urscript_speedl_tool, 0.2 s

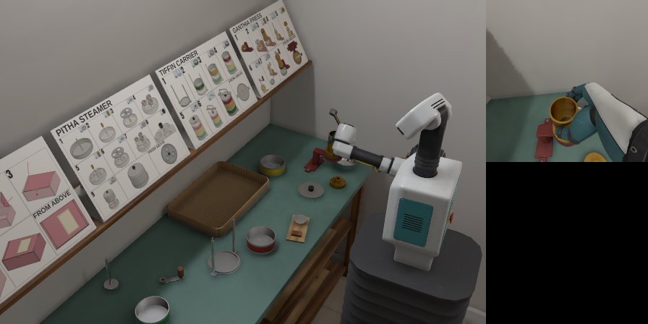R 401 1284 2038, -40 75 53, 79 0 61, 51, tips 15 14 124, 24 80 125, 6 80 126, -10 43 56, -22 42 51. Base. Camera 1457, 0 57 82, 100 0 0

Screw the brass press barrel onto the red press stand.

speedl(in_tool([-0.015, 0.002, 0.013, -0.02, -0.01, 0.04]), a=5)
rq_move(159)
set_thumb([0.000, 0.000, 0.000])
set_index([0.000, 0.000, 0.000])
set_middle([0.000, 0.000, 0.000])
set_ring([0.000, 0.000, 0.000])
set_little([0.000, 0.000, 0.000])
set_base([0.000, 0.000, 0.00])
